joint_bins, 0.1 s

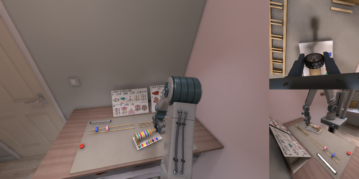R joints 21 25 3 122 -3 33 -119, 451 -137 85, 0 -1 -100, -98 -22 1, 43. Torso joints 543. Base. Camera 12 134 740, 85 -16 -50, -18 -98 0

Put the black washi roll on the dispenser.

124 126 128 132 128 126 133 93 128 128 128 128
